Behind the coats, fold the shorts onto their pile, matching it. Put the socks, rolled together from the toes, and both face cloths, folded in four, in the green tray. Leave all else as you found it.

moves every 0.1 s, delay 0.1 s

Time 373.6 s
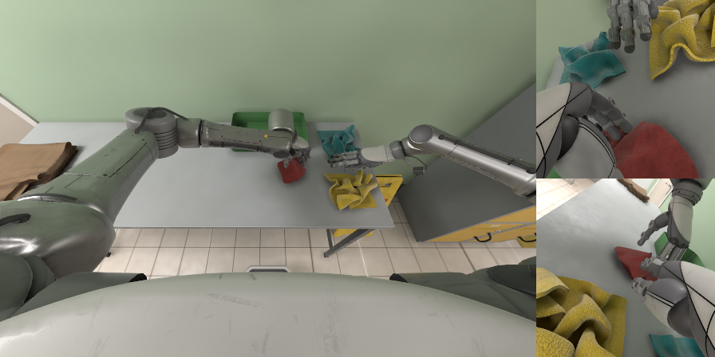C557 R587649353488599501403488520039t530605601i529655605m505666610r481657606e648572274 L528650366485598492413483454066t512490634i525409635m507408635r488407632e430578333 E500557

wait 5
L499499499501500498500
L499498499502500497500
L500498498503500495500
L501497498503500493500
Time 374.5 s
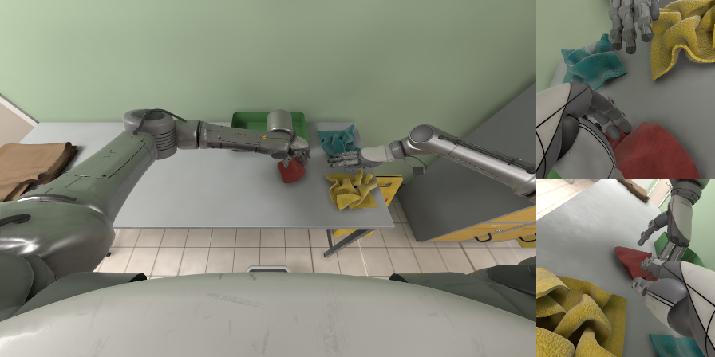C557 R587649353488599501403488520039t530605601i529655605m505666610r481657606e648572274 L528650366489599494412487454066t512490634i525409635m507408635r488407632e428580332 E500557

L500497498504500492500
L500497499504500492500
L500498498504500492500
L501497498504500492500
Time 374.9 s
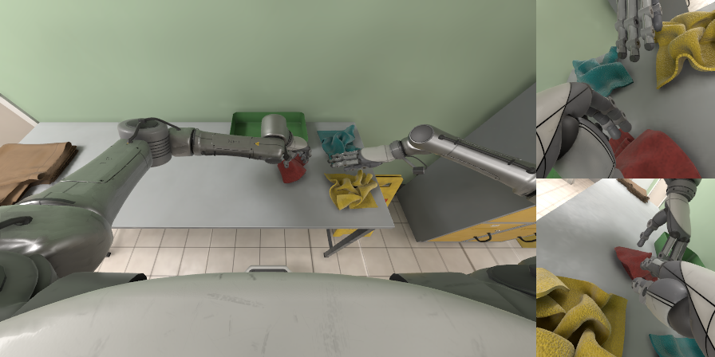C557 R587649353488599501403488520039t530605601i529655605m505666610r481657606e648572274 L529649366500600500411500454066t512490634i525409635m507408635r488407632e423585329 E500557

L500497498504500492500
L500498498504500493500
L500498498503500494500
L500498498503500495500
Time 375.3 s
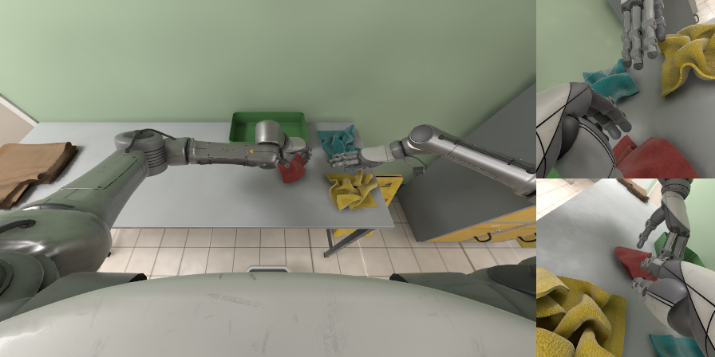C557 R587649353488599501403488520039t530605601i529655605m505666610r481657606e648572274 L530648366509600504412510454066t512490634i525409635m507408635r488407632e420589326 E500557

hold
L499499499501500498500
hold
hold
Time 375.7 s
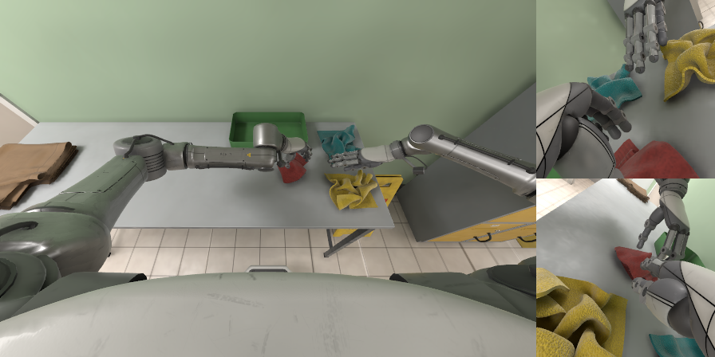C557 R588649353488599501403488520039t530605601i529655605m505666610r481657606e648572274 L530648366513599507412514454066t512490634i525409635m507408635r488407632e418592324 E500557

hold
L498501500500499500500
L496504500500498500500
L495507501500497499500
L494509501501496499500
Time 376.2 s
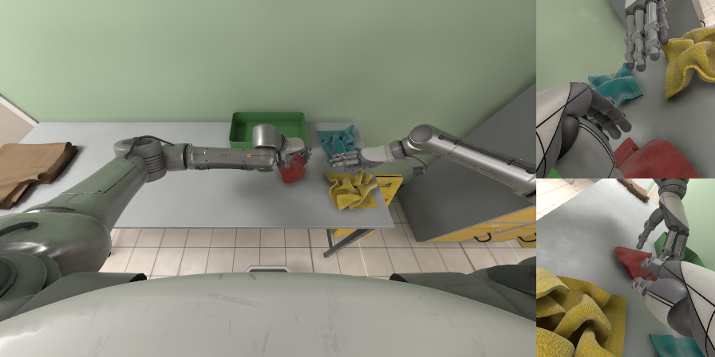C557 R587649353488599501403488520039t530605601i529655605m505666610r481657606e648572274 L530649366513599507413514453066t512490634i525409635m507408635r488407632e417593324 E500557

L495510501501496499500
L497512500501496499500
L498512499
L498512498501499499500
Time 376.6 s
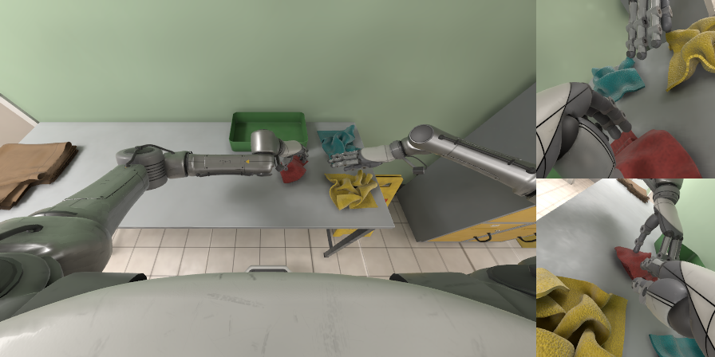C557 R588649353488599501403488520039t530605601i529655605m505666610r481657606e648572274 L528654367514599508416516448066t512490634i525409635m507408635r488407632e417600320 E500557

L498509498501499499500
L499507498
hold
Lt500499500
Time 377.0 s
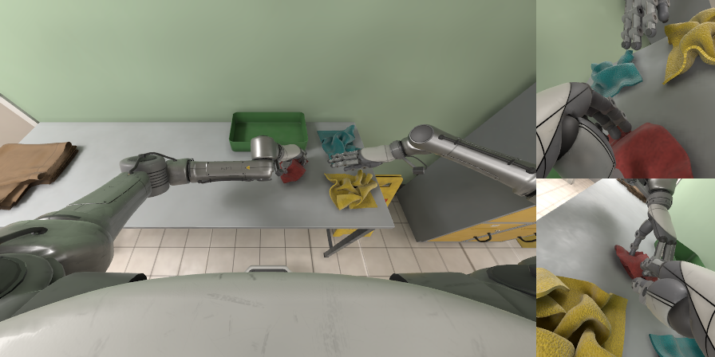C557 R588649353488599501403488520039t530605601i529655605m505666610r481657606e648572274 L528658367514599509417517447065t512490634i525409635m507408635r488407632e418603318 E500557

hold
hold
L500503499499500500500t501496500i500503500m500503500r500503500e502497503
L500504499499500501500t501494500i500505500m500505500r500505500
L500503500499500501500i500505500m500505500
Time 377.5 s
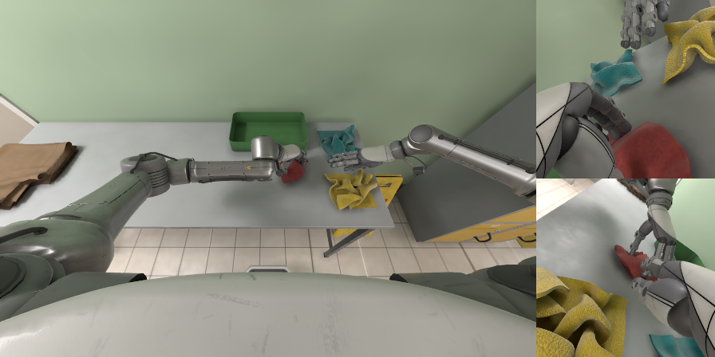C557 R588649353488599501403488520039t530605601i529655605m505666610r481657606e648572274 L528658367514599509417516447064t512489633i525409635m507409635r488408632e418602319 E500557

L500503499t501495501i500505500m500505500r500505500
L500503499499500500500t501495501i500505500m500505500r500505500
L499503499499500501500i500505500m500505500r500505500
L499503499500500500500t501496500i500505500m500505500r500506500
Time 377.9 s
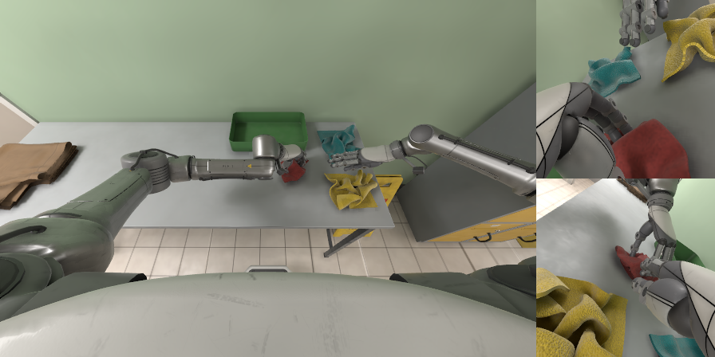C557 R588649353488599501403488520039t530605601i529655605m505666610r481657606e648572274 L528658367512599507417514447053t513485634i525416635m507416635r488415632e419600320 E500557

L499503499501500498500t501496500i500505500m500505500r500506500
Lt501495500i500505500m500505500r500506500
L499503498501500498500i500505500m500505500r500506500
L499503498502500497500t501495500i500505500m500505500r500506500
